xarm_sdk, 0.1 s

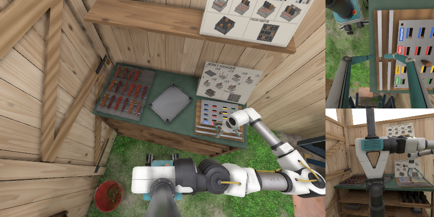R 294 -420 80, 0 0 -100, 75 -66 0, 109, tips 0 -22 200, 19 11 200, -119 69 177. Base. Camera 38 -13 1085, 42 0 -91, -1 -100 -1
arm.set_servo_cartesian([294.5, -419.9, 80.4, -179.9, -0.1, 48.5])
arm.set_gripper_position(529)
arm.move_thumb(0.0, -22.5, 199.6)
arm.move_index(19.5, 11.1, 199.8)
arm.move_middle(-119.1, 69.0, 177.1)
base.move(0.0, 0.0, 0.0)

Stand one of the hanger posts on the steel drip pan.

arm.set_servo_cartesian([294.7, -421.4, 68.1, -180.0, 0.0, 49.3])
arm.set_gripper_position(532)
arm.move_thumb(0.0, -22.6, 200.1)
arm.move_index(19.2, 11.0, 199.7)
arm.move_middle(-119.3, 69.1, 176.9)
base.move(0.1, 0.0, 0.0)
